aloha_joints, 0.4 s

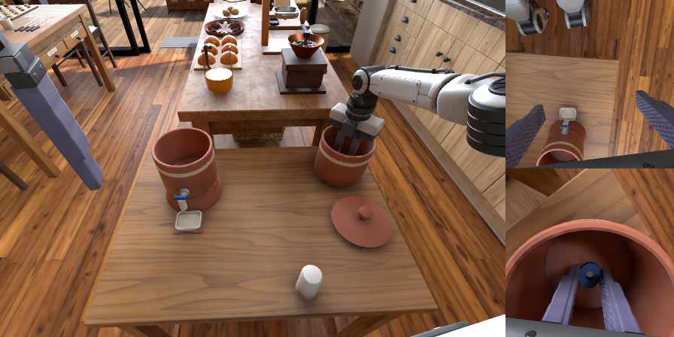R joints 84 35 -113 37 108 -70 -124, 596 -423 53, 0 -1 -100, -83 -56 0, 29. L joints 130 43 -98 111 124 -98 68, 359 170 392, 0 0 -100, 0 100 0, 128. Torso joints 360. Base. Head -15 47. Camera 146 -20 589, 66 -18 -73, -26 -97 0
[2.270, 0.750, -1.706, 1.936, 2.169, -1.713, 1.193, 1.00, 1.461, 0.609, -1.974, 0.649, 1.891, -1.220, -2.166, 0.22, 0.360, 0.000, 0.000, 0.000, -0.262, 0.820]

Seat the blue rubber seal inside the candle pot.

[2.267, 0.742, -1.708, 1.926, 2.168, -1.714, 1.190, 1.00, 1.392, 0.559, -1.949, 0.543, 1.902, -1.201, -2.218, 0.00, 0.359, 0.000, 0.000, 0.000, -0.263, 0.818]
